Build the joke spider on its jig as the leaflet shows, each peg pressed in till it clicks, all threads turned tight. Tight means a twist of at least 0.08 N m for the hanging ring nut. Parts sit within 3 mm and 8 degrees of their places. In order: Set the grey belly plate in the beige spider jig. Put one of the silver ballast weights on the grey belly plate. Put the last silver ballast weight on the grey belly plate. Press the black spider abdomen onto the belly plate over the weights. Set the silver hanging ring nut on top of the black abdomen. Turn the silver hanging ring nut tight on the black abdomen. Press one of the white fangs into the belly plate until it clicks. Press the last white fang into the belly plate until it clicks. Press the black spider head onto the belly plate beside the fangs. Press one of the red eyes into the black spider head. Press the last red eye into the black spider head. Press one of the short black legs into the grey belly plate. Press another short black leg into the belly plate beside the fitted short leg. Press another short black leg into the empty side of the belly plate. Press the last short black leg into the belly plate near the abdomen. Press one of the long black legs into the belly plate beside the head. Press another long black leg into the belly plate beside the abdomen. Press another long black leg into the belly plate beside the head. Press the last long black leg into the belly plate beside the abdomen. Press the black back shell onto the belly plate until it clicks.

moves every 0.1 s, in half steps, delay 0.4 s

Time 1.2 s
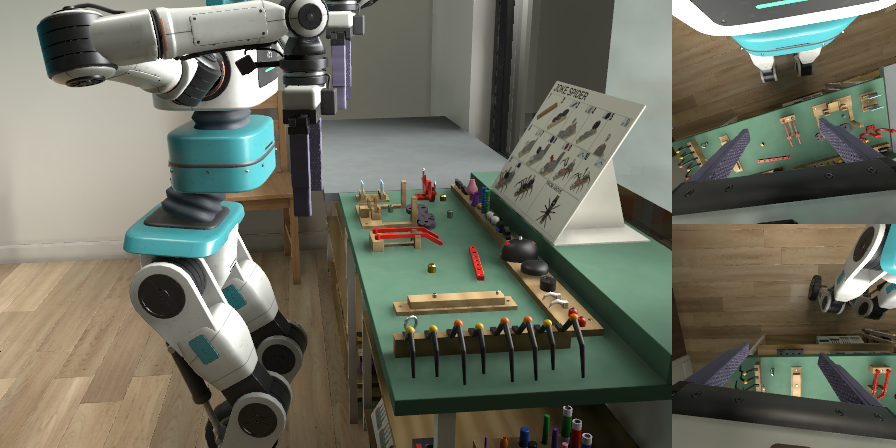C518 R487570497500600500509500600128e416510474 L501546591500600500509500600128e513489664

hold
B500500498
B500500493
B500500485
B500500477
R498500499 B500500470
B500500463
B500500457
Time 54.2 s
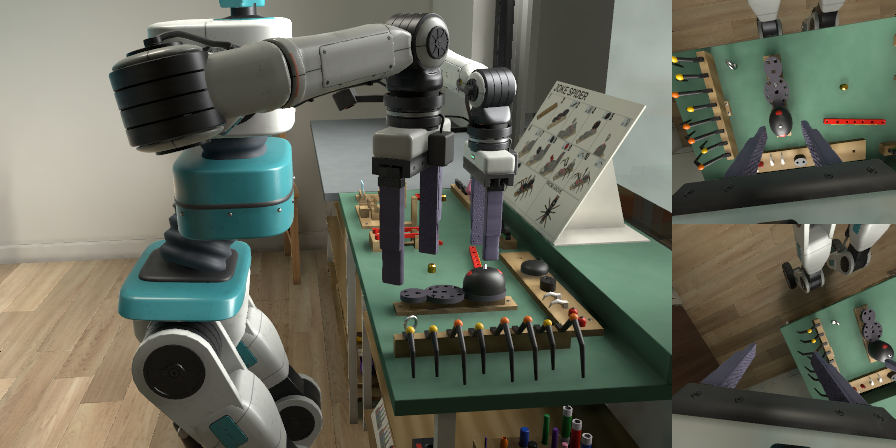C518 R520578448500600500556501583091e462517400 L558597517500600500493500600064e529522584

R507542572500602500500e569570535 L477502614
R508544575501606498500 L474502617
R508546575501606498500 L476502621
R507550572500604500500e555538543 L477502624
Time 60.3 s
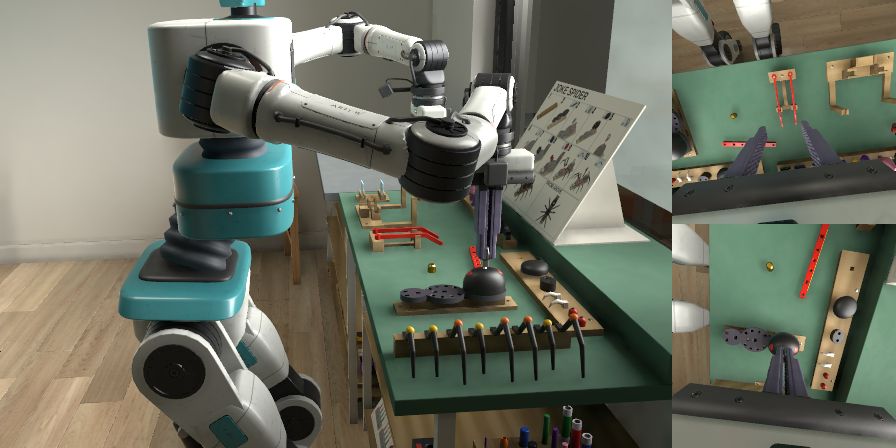C518 R558601514500600500600500506004e528543446 L543591590500600500493500600064e505516654

hold
hold
hold
hold
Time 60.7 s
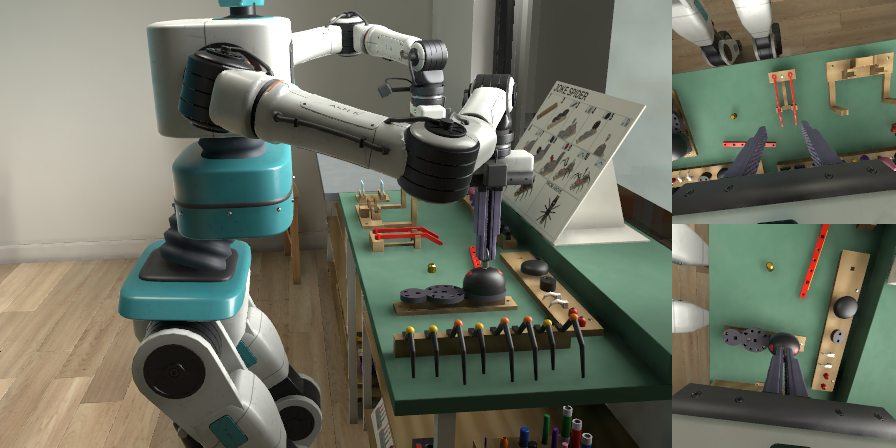C518 R558601514500600500600500506004e528543446 L543591590500600500493500600064e505516654

R501500498500524500500
R501500498502552501500
R500500500500580500500
R500500500500598500500
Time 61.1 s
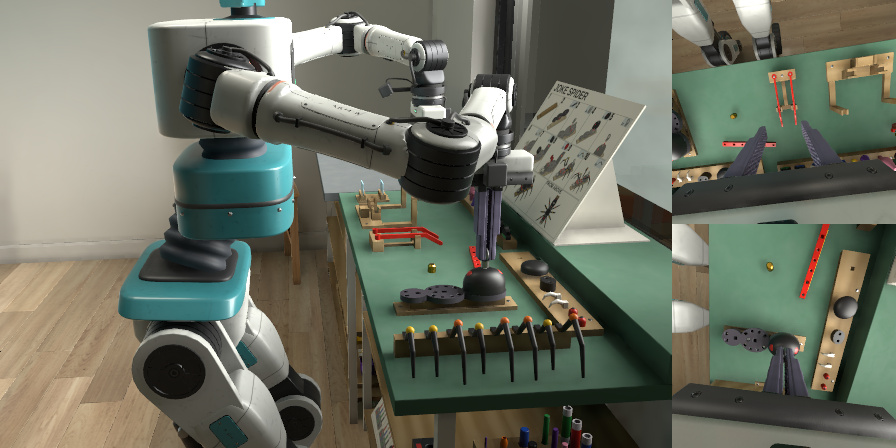C518 R558601514500600500600500506004e528543446 L543591590500600500493500600064e505516654

R500500500500604500500
R500500500500606500500
R500500500500608500500e500500500
R502500501500608500500e501492498
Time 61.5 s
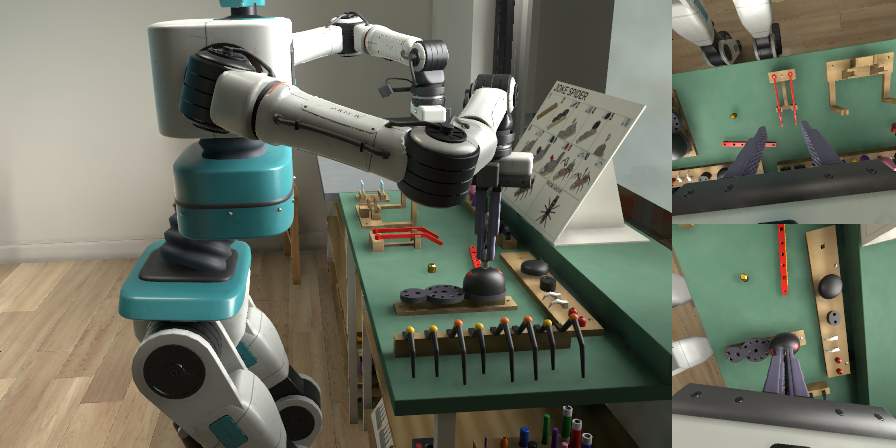C518 R558601514500600500592500462004e528545446 L543591590500600500493500600064e505516654

R500500500500608500500
R500500500501608498500
R500500500501608498500e500502500
R500502500500608500500e503492500
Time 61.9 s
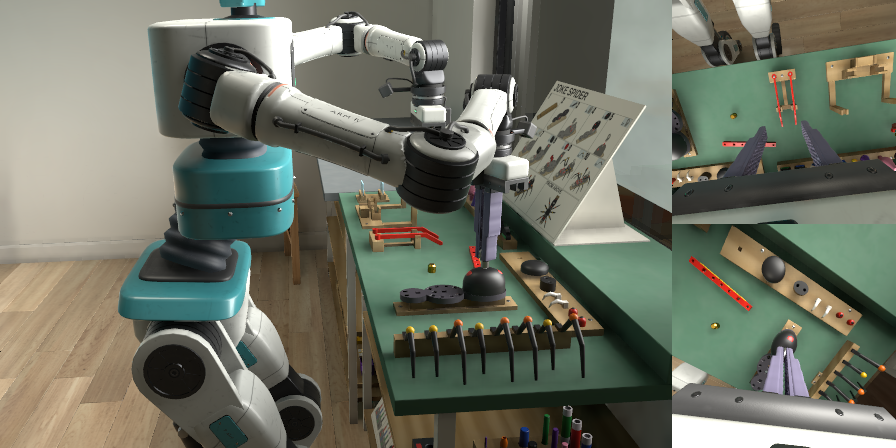C518 R559601514500600500536500407004e527546447 L543591590500600500493500600064e505516654

R501502498500608500500
R501500498500608500500
R501500498498608499500
R500500500498604499530
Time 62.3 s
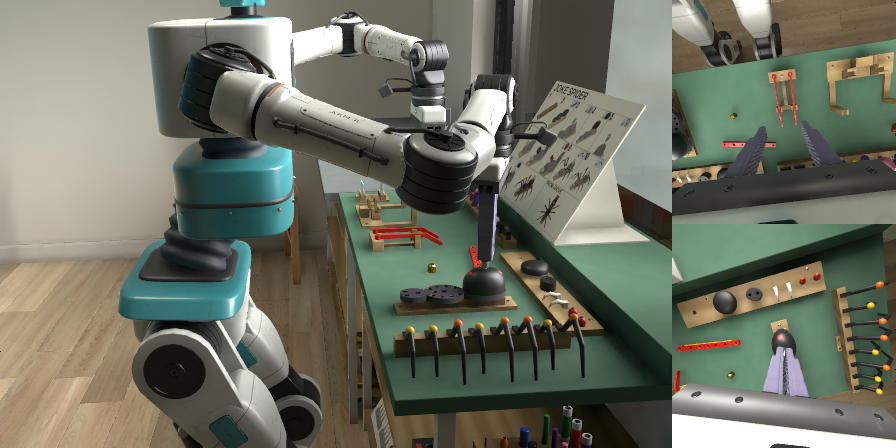C518 R558601514500600500457500410004e527547447 L543592590500600500493500600064e505516654

R500500500500588500500
R500500500500562500500
R502500501500508500500
R502500501500456500500
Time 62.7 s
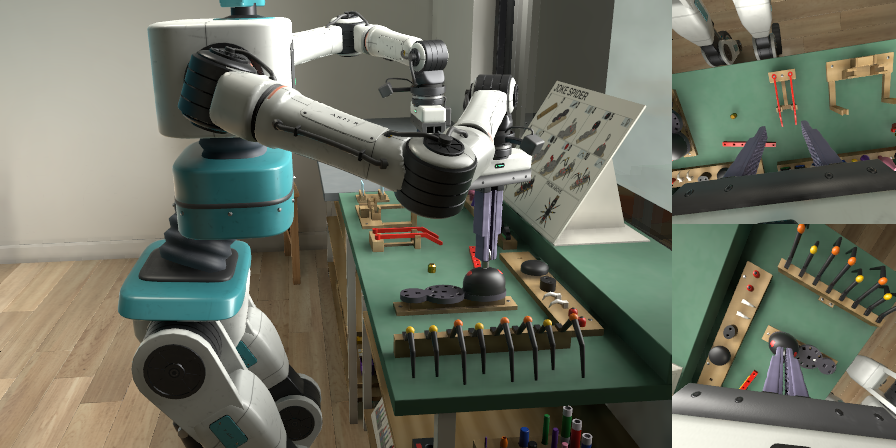C518 R558601514500600500405500469004e527548447 L543591590500600500493500600064e505516654

R500500500500418500500
R500500500500394500500
R500500500500386500500
R500500500500384500500
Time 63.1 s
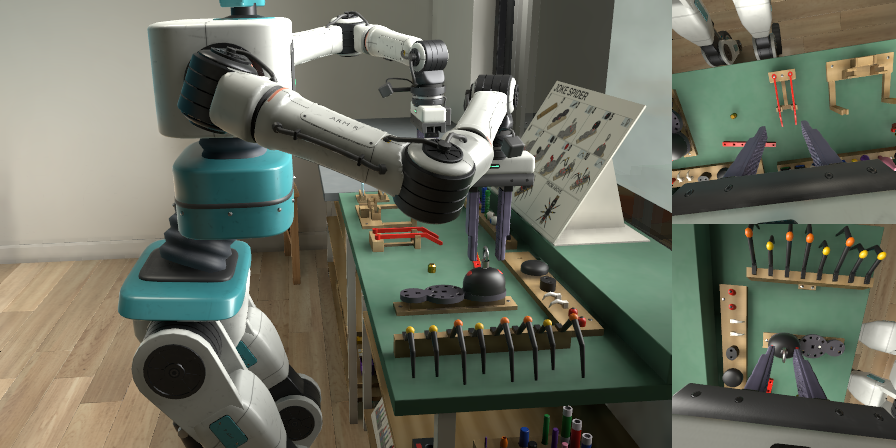C518 R559601514500600500400500495034e527550448 L543591590500600500493500600064e505516654

R498502499500384500500
R500500500500384500500
R500500500500384500500
R500500500500384500500
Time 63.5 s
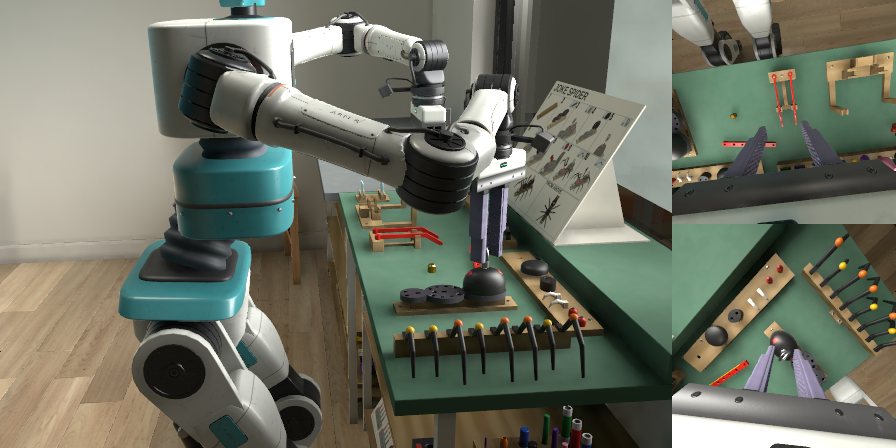C518 R559601514500600500433500426034e527547447 L543591590500600500493500600064e505516654

R500500500500384500500
R500500500500384500500
R500500500502382501500
R500498500502382501500
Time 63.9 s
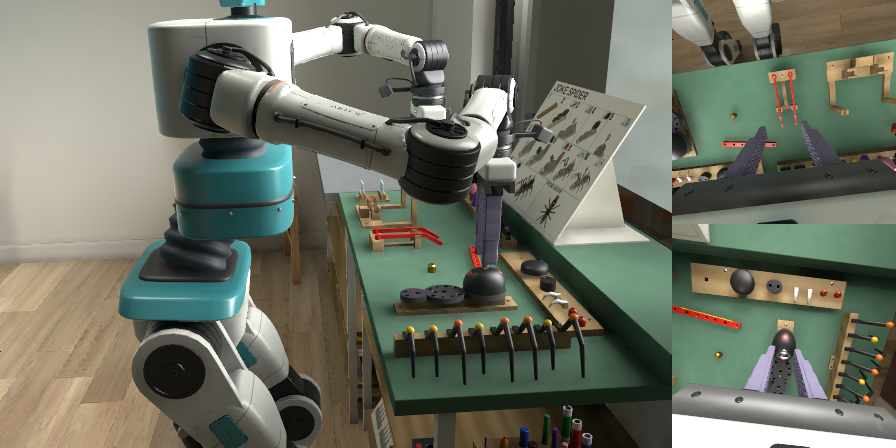C518 R559601514500600500514500401034e528544446 L543591590500600500493500600064e505516654

R500500500500384500500
R500500500500384500500
R500500500500384500500
R500500500500384500500
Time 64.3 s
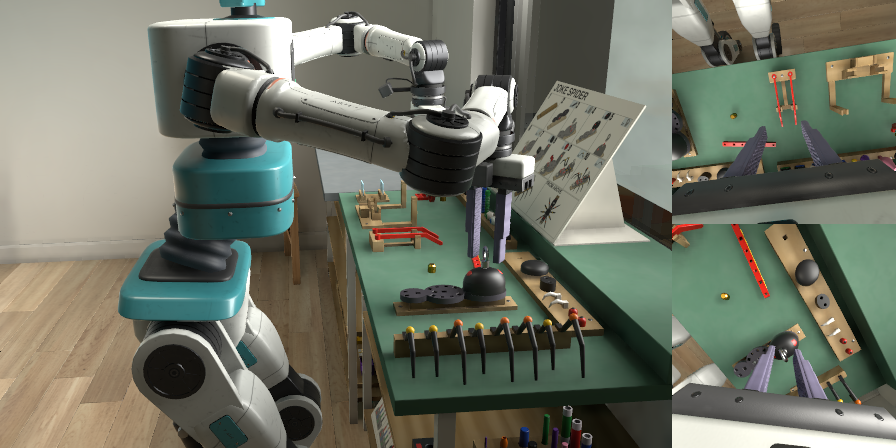C518 R559601514500600500586500448034e528541446 L543591590500600500493500600064e505516654

R500500500500384500500
R500500500500384500500
R500500500500384500500
R500500500500384500500
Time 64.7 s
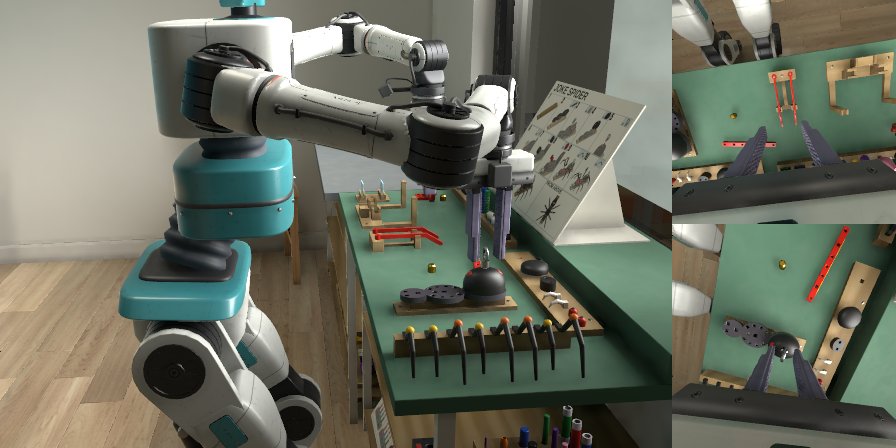C518 R559601514500600500594500533034e528539445 L543591590500600500493500600064e505516654

R500500500500384500500
R500500500500384500500
R500500500500384500500
R500500500498388499500
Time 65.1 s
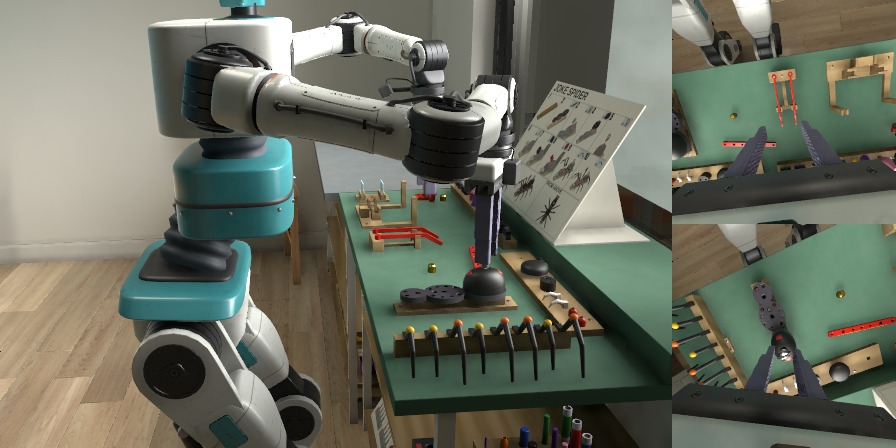C518 R559601514500600500535500594034e529537445 L543591590500600500493500600064e505516654

R500500500498406499500
R500500500500428500466
R500500500499460502500
hold
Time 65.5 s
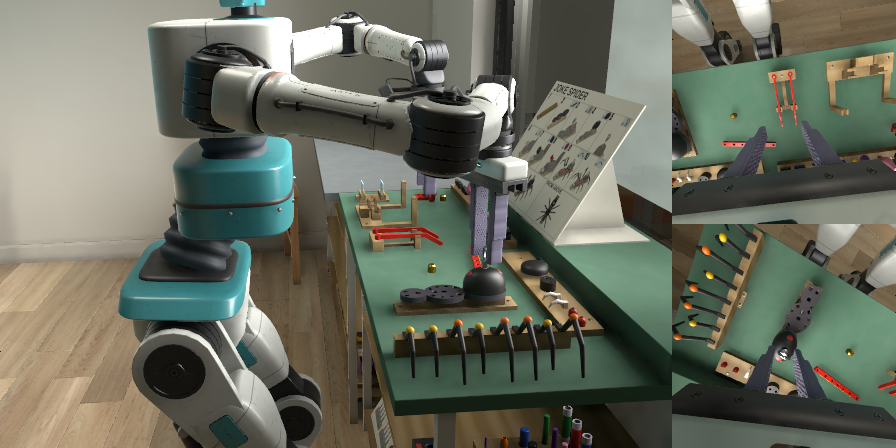C518 R559601514500600500451500587034e529535445 L543591590500600500493500600064e505516654

hold
hold
hold
hold
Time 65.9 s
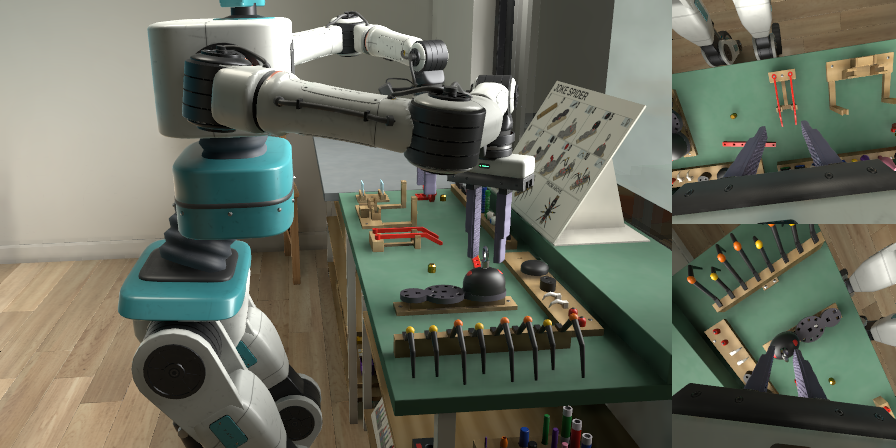C518 R559601514500600500418500557034e529534445 L543591590500600500493500600064e505516654

hold
hold
hold
hold
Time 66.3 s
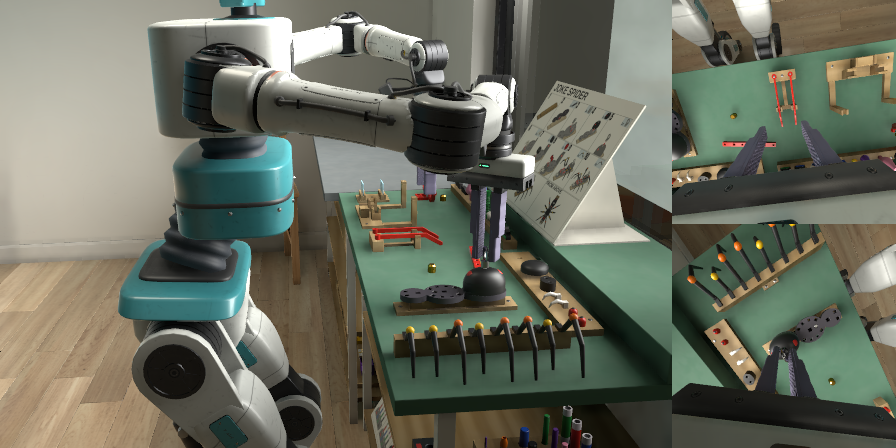C518 R559601514500600499418500558007e529534445 L543591590500600500493500600064e505516654

hold
R501500498501526498500
R501500498501556498500
R501500498501584498500
R500500500500606497500
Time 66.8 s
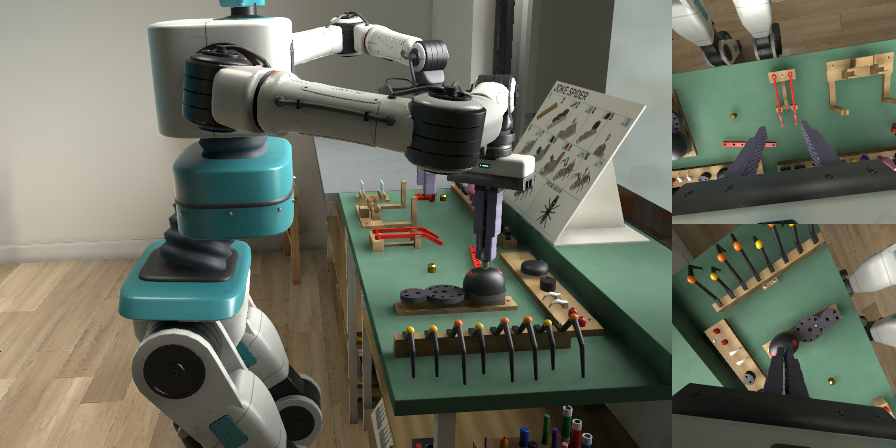C518 R559601514500600499418500558004e529534445 L543591590500600500493500600064e505516654

R500500500500614497500
R500500500501616498500
R501502498501616498500
R501502498498616499500
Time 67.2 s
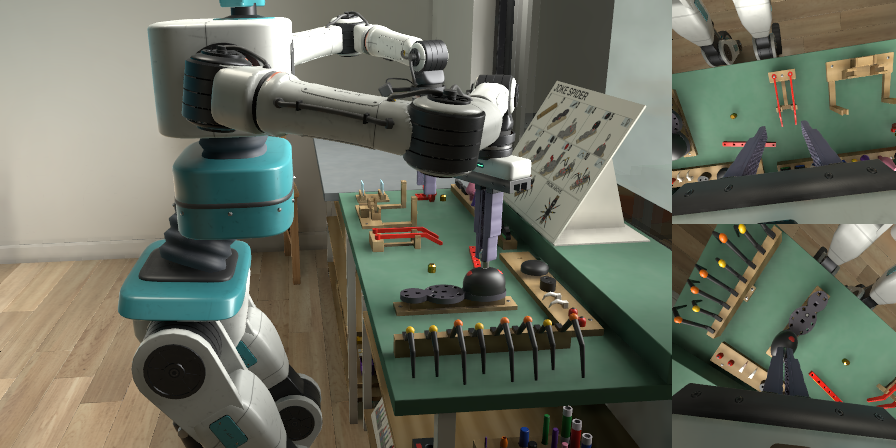C518 R559601514500600500455500589004e529535445 L543591590500600500493500600064e505516654

R501502498498616499500
R501500498498616499500e500502500
R501500498500616497500
R501500498498616499500
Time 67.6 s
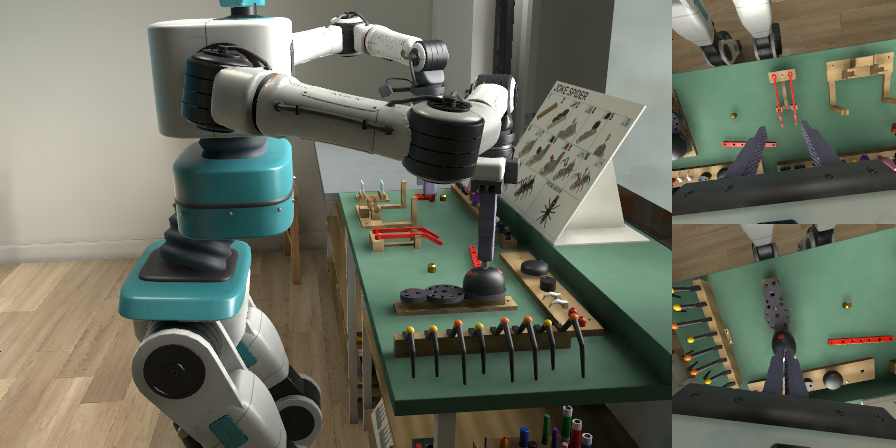C518 R558601514500600500540500592004e529537445 L543591590500600500493500600064e505516654

R501500498498616499500
R500500500498616499500
R500500500498616499500
R500500500500616500500
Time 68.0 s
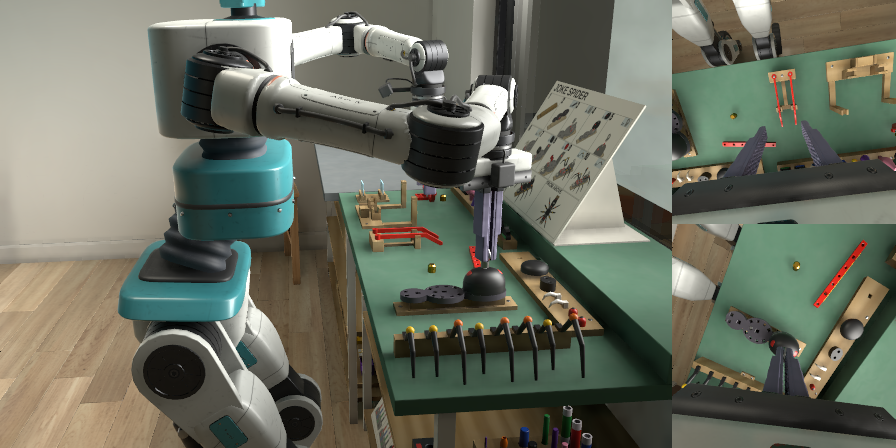C518 R558601514500600500596500528004e529538445 L543591590500600500493500600064e505516654

R500500500500616500500
R500500500500616500500
R500500500500616500500
R500500500500616500500
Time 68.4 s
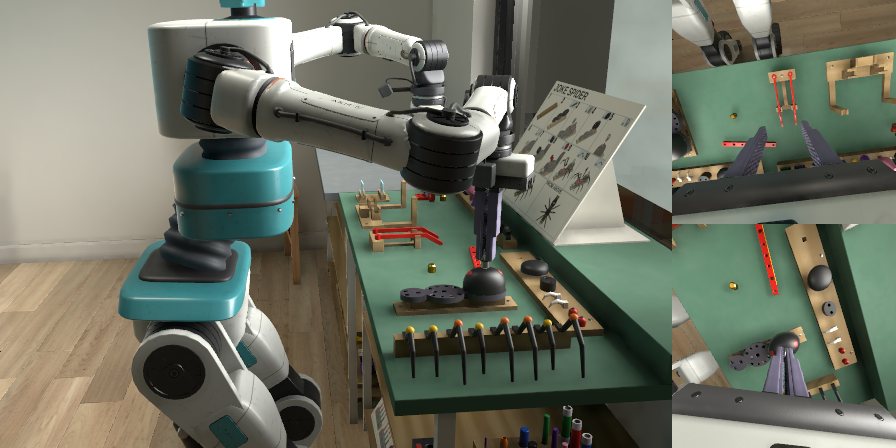C518 R558601514500600500583500444004e528541446 L543591590500600500493500600064e505516654

R500500500499616502500
R500500500499616502500
R500500500500616500500
R500500500500616500500
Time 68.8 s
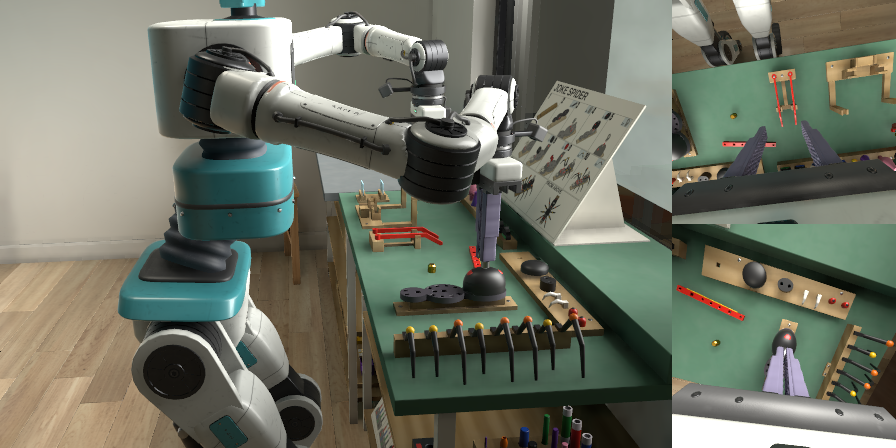C518 R558601514500600501510501401004e528543446 L543591590500600500493500600064e505516654

R502500501500616500500
R502500501500614500530
R502500501500596500500
R500500500500566500500
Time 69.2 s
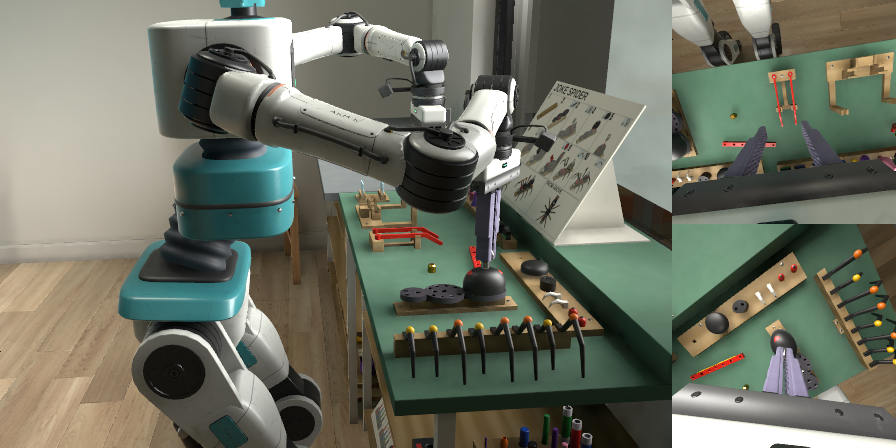C518 R558601514500600501430500428004e527546446 L543591590500600500493500600064e505516654

R500500500500510500500
R500500500500458500500
R500500500500418500500
R500500500500394500500
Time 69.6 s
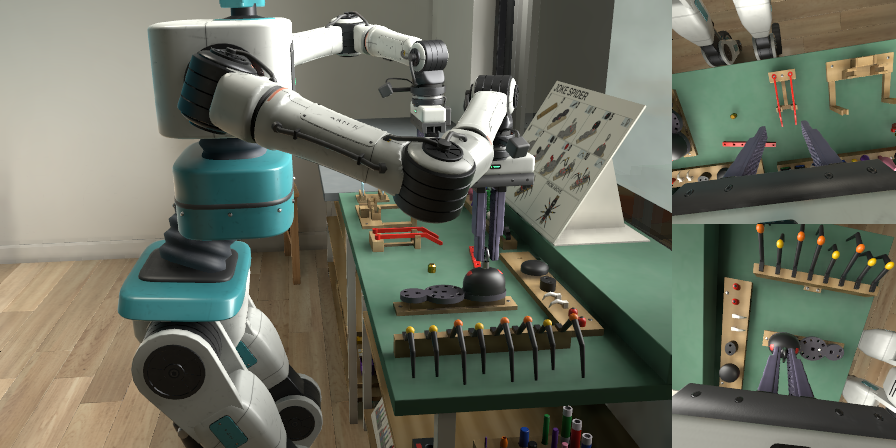C518 R559601514500600501400500497023e527549447 L543591590500600500493500600064e505516654

R500500500500386500500
R500500500500384500500
R498500499500384500500
R500500497500384500500
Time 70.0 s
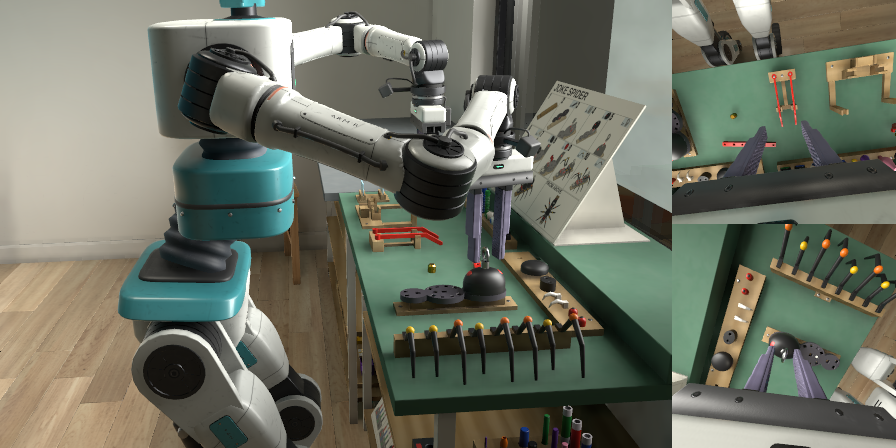C518 R559601514500600500413500450034e527547447 L543591590500600500493500600064e505516654

R500500500500384500500
R502500501500384500500
R500500500500382500500
R498500499500382500500
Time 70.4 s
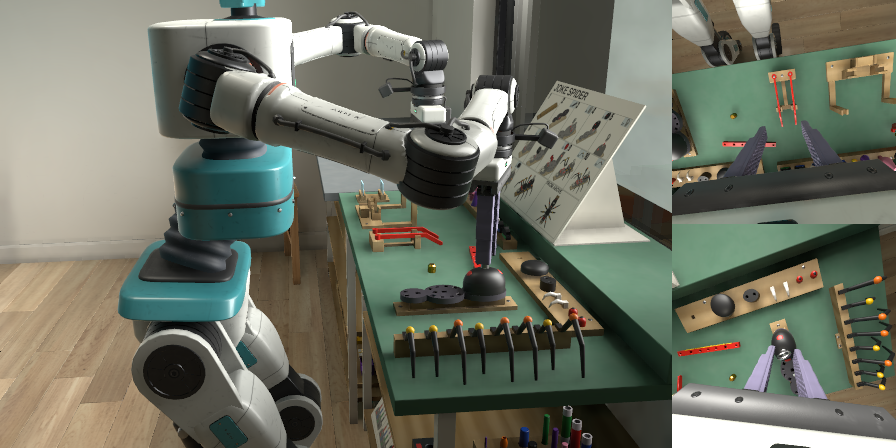C518 R558601514499600500472500404034e528545446 L543591590500600500493500600064e505516654

R500500500500384500500
R502500501500384500500
R500500500500384500500
R500500500502384501500
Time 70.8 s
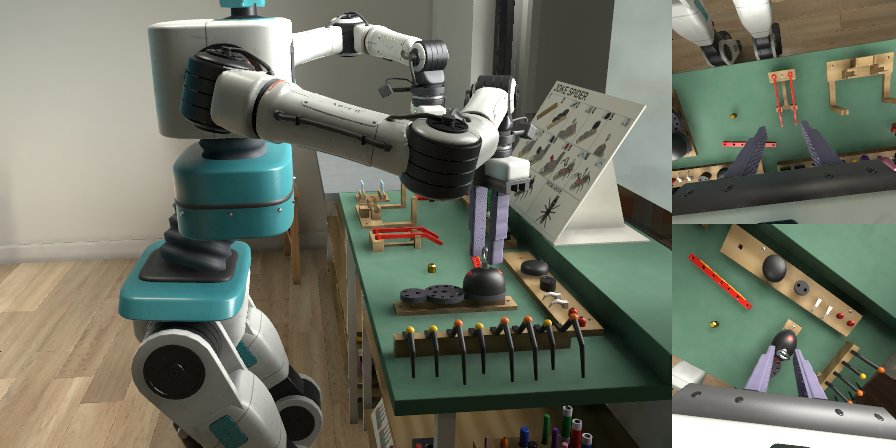C518 R558601514500600499557500418034e528542446 L543591590500600500493500600064e505516654

R500500500500384500500
R500500500500384500500
R500500500500384500500
R501500498500384500500
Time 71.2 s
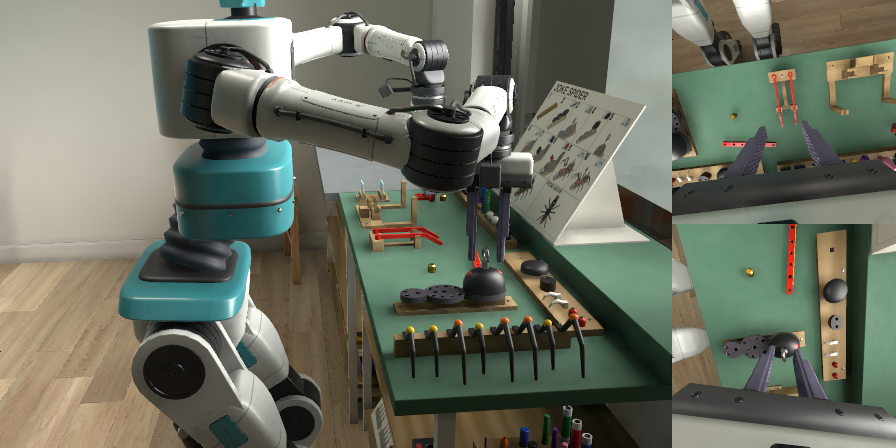C518 R559601514500600499600500491034e528540446 L543591590500600500493500600064e505516654

R500500500500384500500
R500500500499384502500
R500500500498384499500
R500500500500384500500
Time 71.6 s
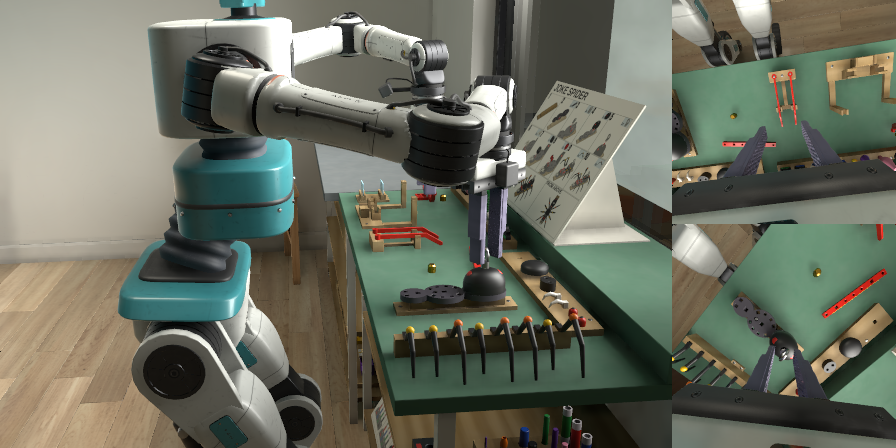C518 R559601514501600500562500578034e528537445 L543591590500600500493500600064e505516654

R500500500500384500500
R500500500500386500500
R500500500500404500500
R500500500500430500466
